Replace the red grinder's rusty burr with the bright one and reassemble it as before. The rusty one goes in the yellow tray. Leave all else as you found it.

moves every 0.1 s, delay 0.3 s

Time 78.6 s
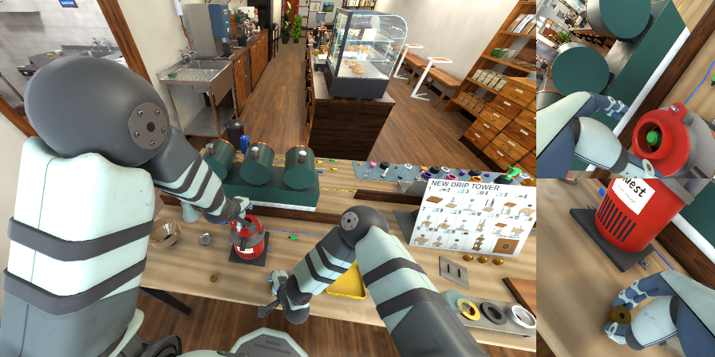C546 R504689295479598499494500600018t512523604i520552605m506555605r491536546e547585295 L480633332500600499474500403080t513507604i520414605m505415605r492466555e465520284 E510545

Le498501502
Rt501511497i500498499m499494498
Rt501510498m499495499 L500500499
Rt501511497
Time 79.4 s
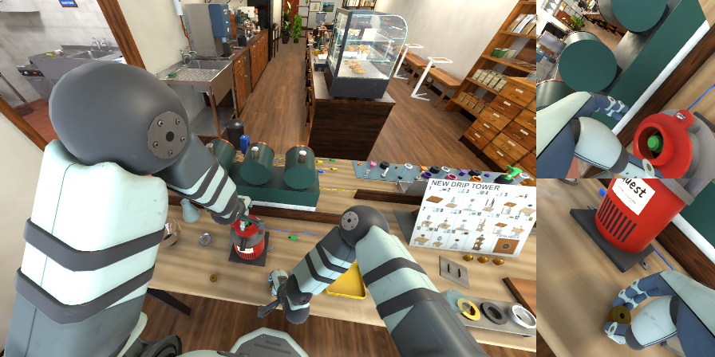C546 R504689295479598499494500600018t512523604i520552605m505555605r491536546e548585295 L481633333500600501485501401080t513507604i520414605m505415605r492466555e469520283 E510545

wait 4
Rt500506499i500498500m500497499 L499504499t500496500i500504500m500504500
Rt500500501i500499500m500499500 L499508498t500493500i500507500m500508500
Rt500499500i500501500m500501500 L500515498t500490500i500510500m500510500
L500520498t500490500i500510500m500511500e501516518
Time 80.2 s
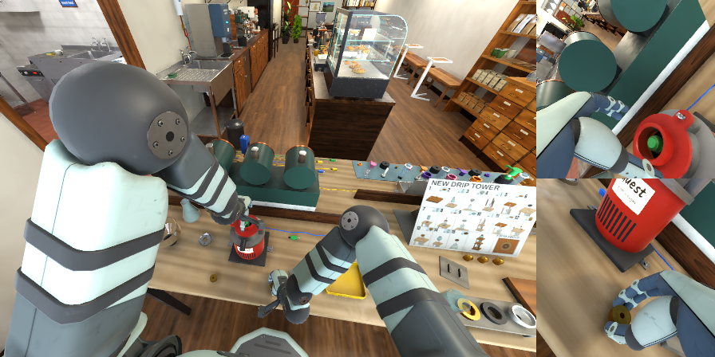C546 R504689295479598499494500600018t512523604i520552605m506555605r491536546e548585295 L481633333500600501485501401080t513507604i520414605m505415605r492466555e469520283 E510545

Rt500500499i500502500m500502500 L500519499t500489500i500510500m500511500e496515519
Ri500502500 L500512499t500489500i500511500m500511500e493511515
Rt500496500i500505500m500507501 L500505499t500497500i500501500m500501500
Rt500491500i500510500m500512501r500499504 Lt500489499i500503500m500504499r500500499
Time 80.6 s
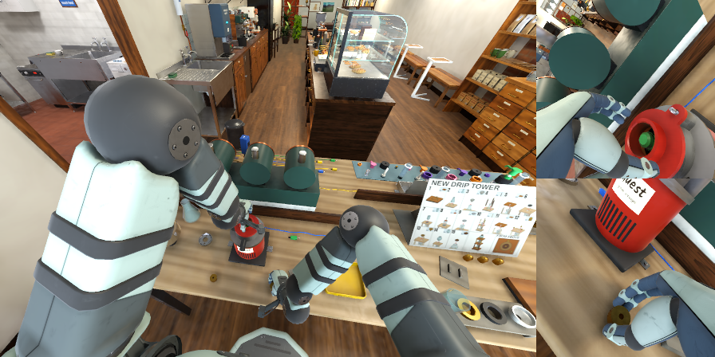C546 R504689295479598499494500600021t512520604i520553605m506556605r491536546e548585295 L481639333500600501485501401059t513497605i520425605m505425605r492466555e470524288 E510545

Rt501489500i500513500m500517500r500497505 Lt501478496i499508499m500509498r500500497
Rt501491500i500512500m500518500r500498506 Lt502472494i499513498m500513497
Rm499515500r500499505 L500500499t501474494
Rr500500504 Lt501472493i499516497m500517496r500500498
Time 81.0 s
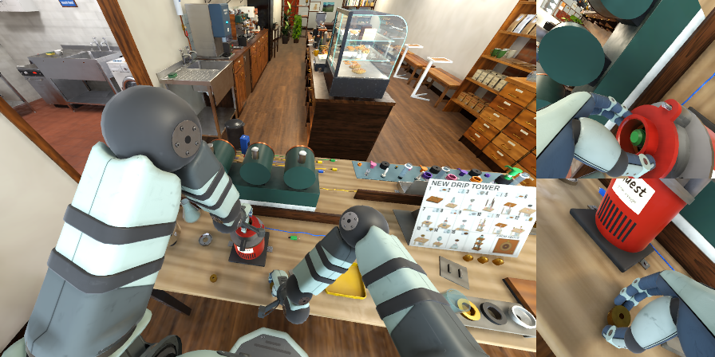C546 R504689295479598499494500600030t512517604i520559605m505560604r491536547e548585294 L481642333500600501485501401048t513491605i520430606m505431605r492466555e468527291 E510545

Lr500500498
Rm500501500 Lr500500498
Rm500499501 Li498515498r500500498
Rm500498501 L500499499
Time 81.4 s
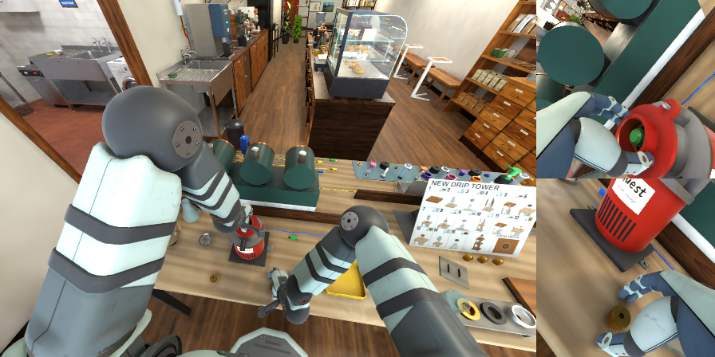C546 R504689295479598499494500600053t513508604i520570605m505577604r491533554e548585295 L481642333500600501485501401045t513489604i520431605m505431605r492466552e468527291 E510545

Rm500497501 L500495499t501471493r500499498
Rm500496501 L500490499
Rm500495501 L500484499500500500500
Rm500494500 L500479498
Rm500493500 L500474498r500499499
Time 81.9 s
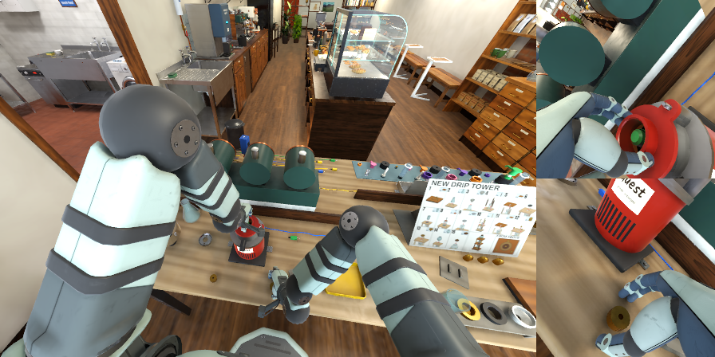C546 R504689295479598499494500600053t513508604i520570605m505577605r491533555e547585294 L481642333500600501485501401045t513489605i520432605m505432605r492466549e468527291 E510545

Rm500494500 L499471498500501500500
Rm500495500 L492476496500505500500
L484483494500510500500
L482490493500515500500
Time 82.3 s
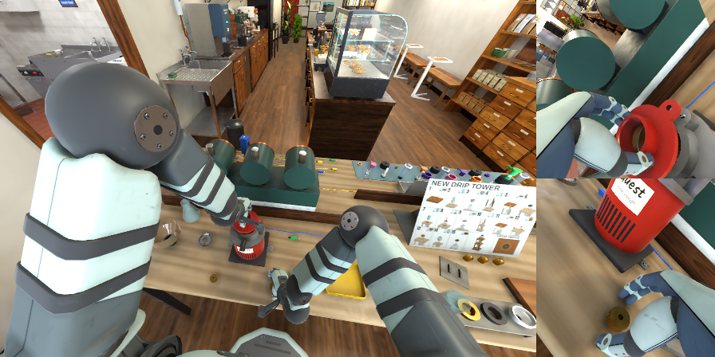C546 R504689295479598499494499600051t513508604i520570605m505572605r491533555e548585294 L480633333500600500485500401045t513489605i520432605m505432605r492465548e465521285 E510545

L484494494500518500500
L484497493500520500500
Rm500500501 L483498493500520500500e458504502
L482499492499520500500e462506500
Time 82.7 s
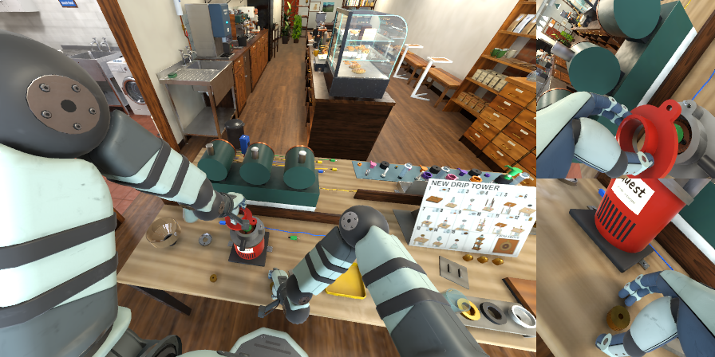C546 R504689295479598499494500600049t513508604i520570605m505569605r491533555e548585294 L475627331500600501469501405045t513489605i520432605m505432605r492464547e453515281 E510545

Rm500501501 L482499492500520500500e463507498
L482499492500520500500
L482499493500520500500
Rm500502500 L483498494500520500500
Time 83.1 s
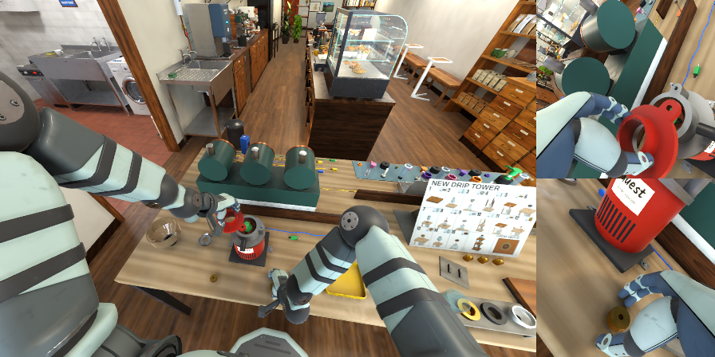C546 R504689295479598499494500600049t513508604i520570605m505569605r491533555e548585294 L467626329500600500444500417045t513489605i520432605m505432605r492464547e436516282 E510545

R500500498 L482499493500519500500
R500495498 L470501488500512501500
R500489499m500502501 L458506484500505501500
R500485499m500501500 L456519482
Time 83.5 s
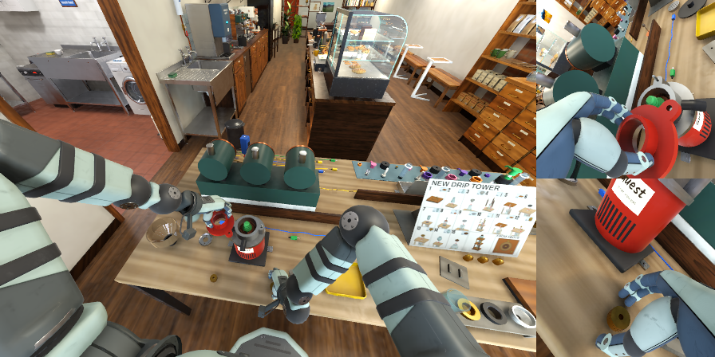C546 R504689295479598499494500600049t513508604i520570605m505569605r491533555e548585294 L460626327501600500423501436045t513489605i520432605m505432605r492464547e422519280 E510545

R500482499 L461532484
R500478501 L468537488500496500500
R499473504500499499500 L474536491500492500500
R497464507501498498500 L478531491500487501500
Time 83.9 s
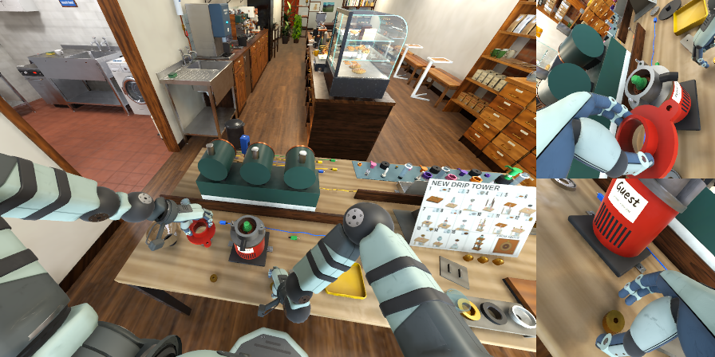C546 R504684295479598499494500600050t513508604i520570605m505571606r491533555e549583295 L444632321500600500418501443045t513489605i520432605m505432605r492464547e411523276 E510545

R495456508501498498500 L480528490500483501500
R493451509501498498500 L481526490500480500500
R493450510500498498500 L481527491500480500500
R493450511500497498500 L480528492500480501500
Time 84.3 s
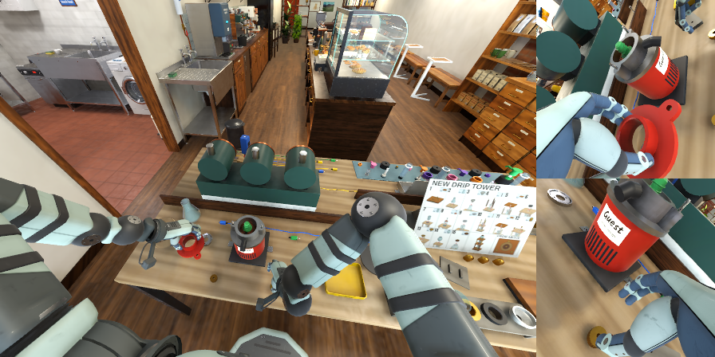C546 R503672297481598499493500600050t513508604i520570605m505571605r491533555e552575295 L432647318500600500427500432045t513489605i520432605m505432605r492464547e401534279 E510545

R493450512500497498500e509458488 L480528492500480501500
R493451512501497498500e510463487 L481527492500481500500
R491454514501497497500e509469487 L481527492501481500500
R484469524501495496500 L483525492501481501500
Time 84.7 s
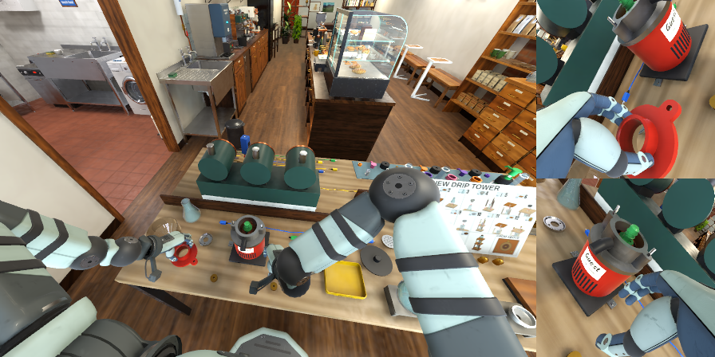C546 R500651303483599498489500599050t513508604i520570605m505571605r491533555e553557292 L424659315500600500450500414045t513489605i520432605m505432605r492464547e393545280 E510545

R476487536501492494500 L486523494500483501500
R473498543501491494500 L491524496500490500500e485530486
R473501544502491494500 L494525497500496500500
R476501537502492494500 L497519497
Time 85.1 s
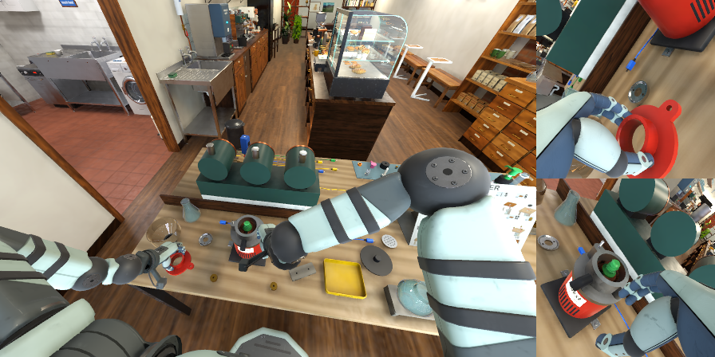C546 R495635312488599499483499599050t513508604i520570605m505571605r491533555e555545288 L416670313500600501475500403045t513489605i520432605m505432605r492464547e385557277 E510545

R480500529502493495500 L500511498
R488499520501495497500 L502506498
R494499512501497499500 L502504498
R498500505 L501502499
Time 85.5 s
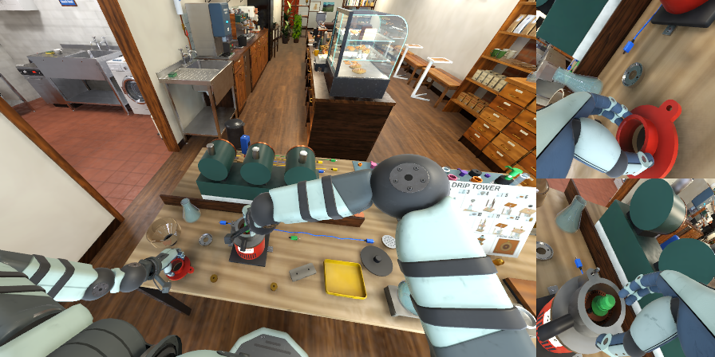C546 R484636329498600499471500596050t513508604i520570605m505571605r491533555e548548289 L414680312500600500481500402045t513489605i520432605m505432605r492464547e380570270 E510545

R499500501
R500500500500500500500
hold
hold
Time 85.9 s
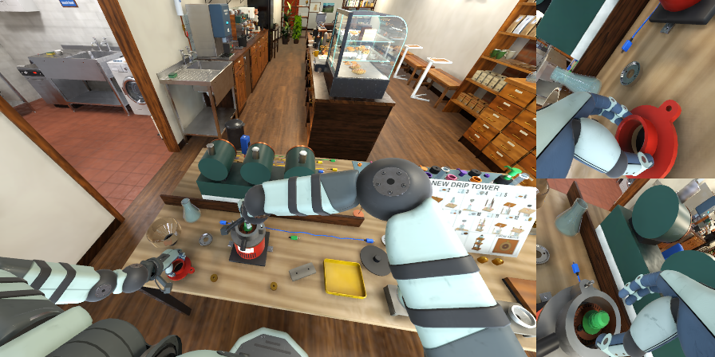C546 R481636334500600500467500595050t513508604i520570605m505571605r491533555e543550290 L413682313500600501481501402045t512490605i520433605m505432605r492464547e378573269 E510545

hold
hold
hold
R501499500
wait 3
R501503500t500505500i500496500m500497500 Lt501484498i499507499m500507499
R501508500t500506500i500495500m500495500 L500500498t500499500i500500501m500501500
R500515499i500495500m500495500 L500499498t500501500i500499500m500499500
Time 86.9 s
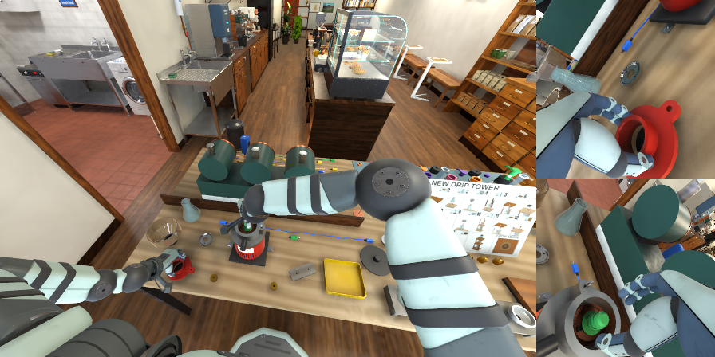C546 R481636335500600500467500595050t513508604i520570605m505571605r491533555e543550290 L413681313500600501481501402045t512490605i520433605m505433605r492464547e378573269 E510545

R500519499t500505500i500495500m500495500
R500516499i500495500m500495500 L501500498t500500499i500499500m500499500
R501510498t500504500i500495500m500495500 Lt500501500i500499500m500499500
R501505498t500503500i500495500m500495500 Lt500504500i500495500m500495500
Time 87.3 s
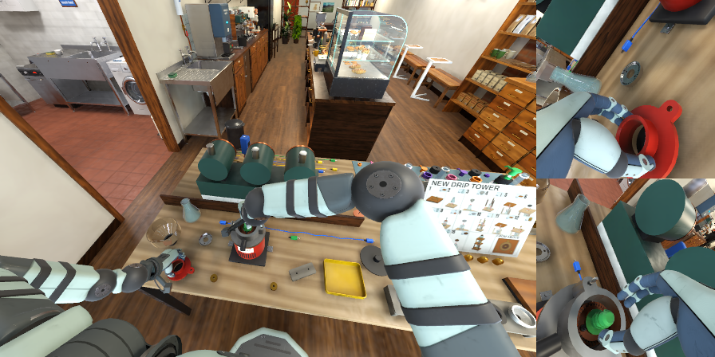C546 R481641335500600500467500595040t513513604i520565605m505566605r491533555e542552290 L413681312500600500481500402049t512492605i520431606m505431605r492464547e379572269 E510545

Rt500503500i500495500m500495500 Lt500507500i500492500m500491500r500501504
Rt500503500i500495500m500495500 Lt500508500i500490500m500489500
Rt499504500i500495500m500495500 Lm500493500r500501505
Ri500495500m500495500 Lt500503500i500497500m500498500r500501504
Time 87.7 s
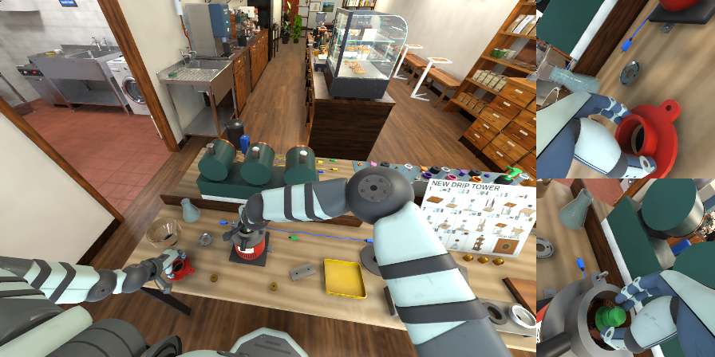C546 R481645334500600500467500595030t513517604i520559605m505560605r491533555e542555291 L413682312500600500481500402054t512495604i520428605m505428605r492464547e379572269 E510545

Rt500504500i500495500m500495500 Lr500501504
Rt500504500i500495500m500495500
Rt500504500i500495500m500495500 Lt500499500
Rt500504500i500495500m500495500
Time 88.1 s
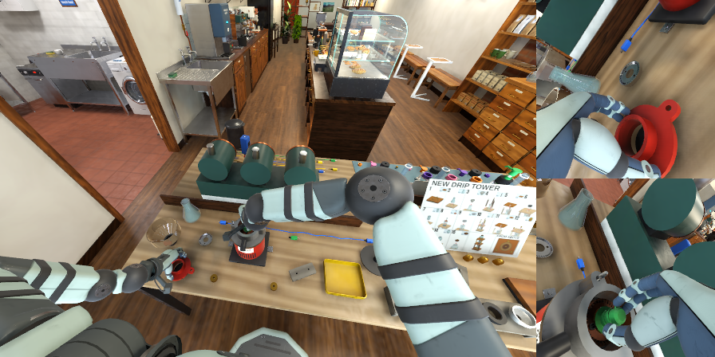C546 R481645334500600500467500595020t512521604i520553605m505554605r491533555e541556291 L413682312500600500481500402069t512502604i520420606m505420605r492466553e379573269 E510545

R501498498t500500501i500497500m500499499
R501494498t501506499i499497499m500496498
R501490498t501514496i498495498m500494497r500500498
R501485499t501516495m500493497
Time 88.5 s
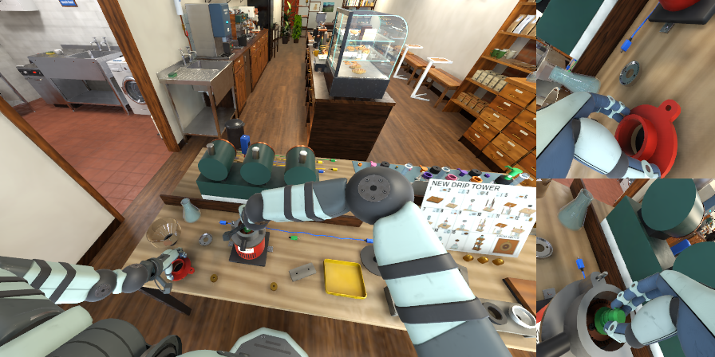C546 R481645335500600500467500595014t513523605i521549606m505550606r491533555e541556291 L413682312500600500481500402068t512501604i520420606m505420605r492466555e379572269 E510545

R502481499t501512496i499496498m500495497r500500497
R504474498i499495498e507487496
R510470498t500510497m499494497r500500498 L501498499
R527475498r500500498 L501493499
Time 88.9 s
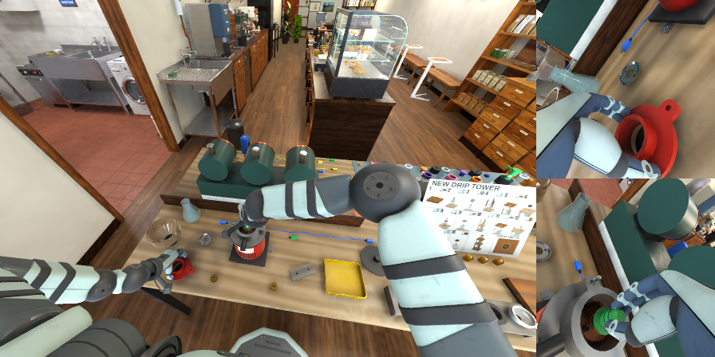C546 R481640335500600500468500595012t513525604i520548606m505550605r491534553e542553290 L413682312500600500481500402068t512501604i520420606m505420605r492466555e379572269 E510545

R545485497 L501488499
R556497496m500494498r500500498 L501484499
R556506497 L502482500
R552518497r500501498e543510497 L507480502500500499500
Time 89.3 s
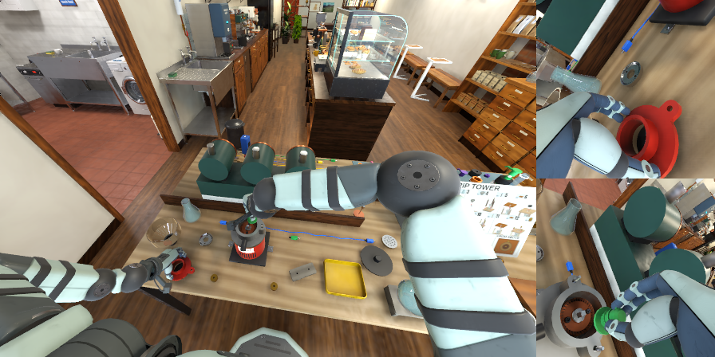C546 R489630334500600500467500595012t513525604i520548605m505550605r491534551e549546288 L414680312500600500481500402068t512501604i520420606m505420605r492466555e380571270 E510545

R546527497e540518499 L513478506500500497500
R540537496e533524501 L523474510499499495500
R535542497e527528502 L532470514499499494500
R534545498r500501499e526532501 L538468516499499493500
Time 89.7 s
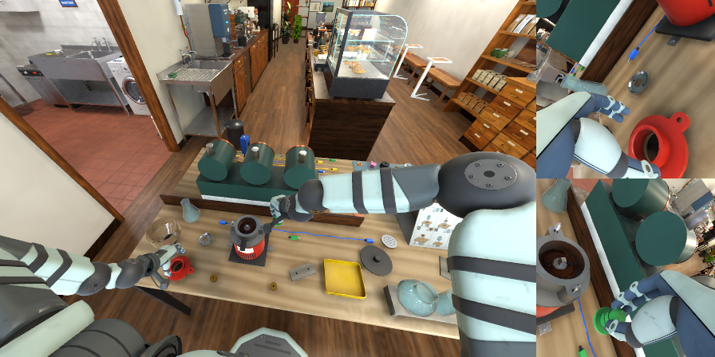C546 R510634333500600500468500595012t513525604i520548605m505550605r491534549e568545286 L415673313501600500481500402068t512501604i520420606m505420605r492466555e382562275 E510545

R534545498 L539467517499499493500
R534545498 L538467516499499493500
R533545497 L538466517499499493500
R532544497 L538467517499499493500
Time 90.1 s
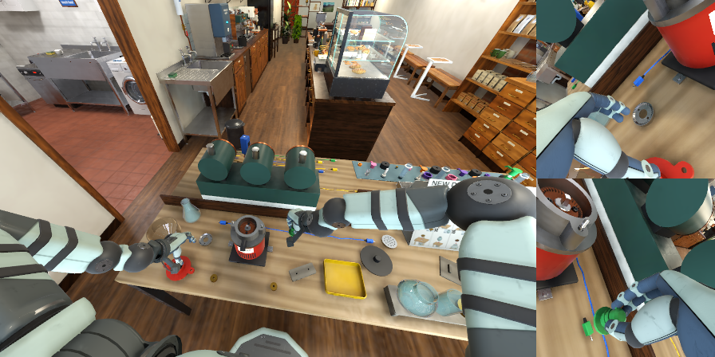C546 R525652331500600499467501595012t513525604i520548605m505550605r491535548e581556286 L429661319510599499482500402068t512501604i520420606m505420605r492466555e388553279 E510545

R528542498 L539467517499499492500
R520536499 L539469517499499492500
R510529498 L539473517499499492500
R504520498 L537485516499499493500
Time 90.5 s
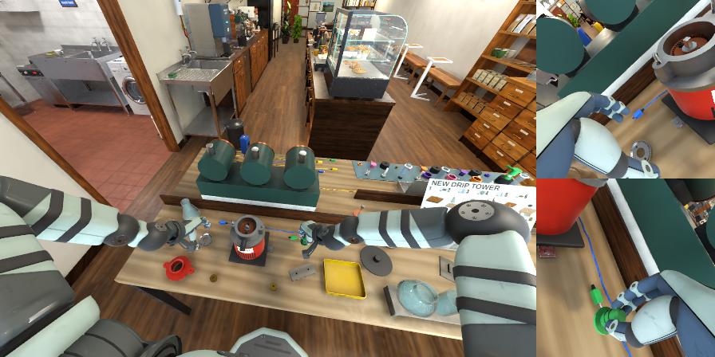C546 R538671330500600499468501595012t513525604i520548605m505550605r491535547e588569284 L444647326520598497483500401068t512501604i520420606m505420605r492466555e397541283 E510545

R500512499 L533497514499499494500
R500507500 L524502511500499495500
R499506499 L515502507500500497500
L507501502500500498500
